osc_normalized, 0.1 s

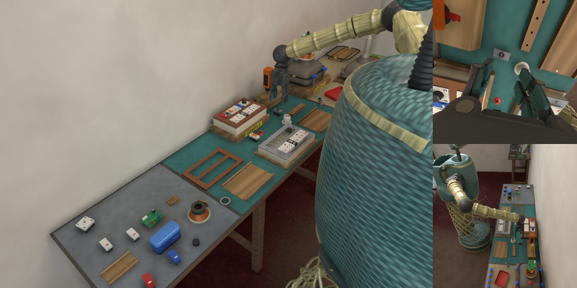R 831 -382 119, 0 0 -100, -97 -23 0, 53. Camera -212 623 933, 68 -40 -61, -55 -84 -6

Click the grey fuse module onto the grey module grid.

[0.018, 0.000, -0.092, 0.000, 0.000, 0.000, 0.06]
